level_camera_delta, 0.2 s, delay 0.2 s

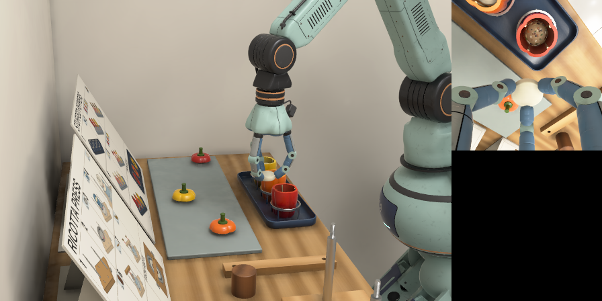R 95 491 1258, -1 100 -2, 42 -1 -91, 32, tips 0 -23 146, 21 12 146, -21 12 146. Camera 616, 1 33 94, 100 -2 0

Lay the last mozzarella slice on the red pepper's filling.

R541500532501499499485t500509496i489492495m510494496
